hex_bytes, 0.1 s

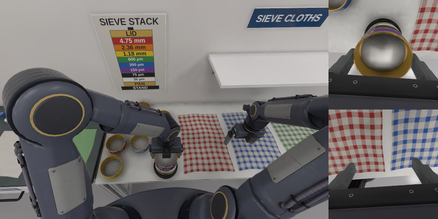R 346 619 322, 0 100 0, 100 0 3, 110. L 7 617 257, 0 100 0, 100 0 3, 102. Base. Head -6 50. Camera 752, 0 77 64, 100 0 0

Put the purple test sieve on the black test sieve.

800800800800800800000800800800800800800000800800800800800
